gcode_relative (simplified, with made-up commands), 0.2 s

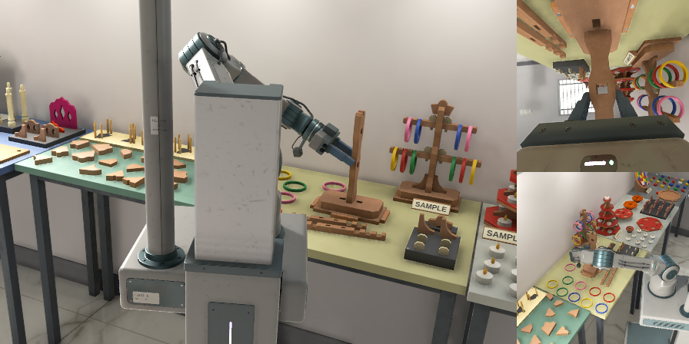R 515 -257 163, -29 -85 -44, 94 -33 0, 48. Base. Camera -1018 -86 692, 93 6 -36, 8 -100 4

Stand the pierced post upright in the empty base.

G91 G1 X0.0 Y0.0 Z0.0 A0.0 B0.0 C0.0 S37.3
